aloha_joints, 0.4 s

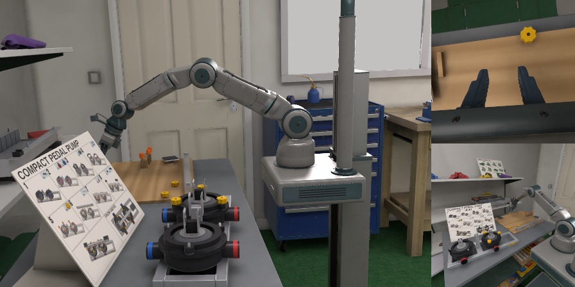R joints 3 54 -12 65 26 34 -25, 815 -102 962, 50 2 -87, -2 -100 -3, 38. Torso joints 546. Base. Camera 434 1627 1399, -5 -97 -22, -100 6 -4
[0.055, 0.944, -0.209, 1.137, 0.462, 0.597, -0.434, 0.35, 0.546, 0.000, 0.000, 0.000]

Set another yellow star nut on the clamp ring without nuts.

[0.160, 1.104, -0.167, 0.872, 0.455, 0.664, -0.519, 0.35, 0.546, 0.000, 0.000, 0.000]
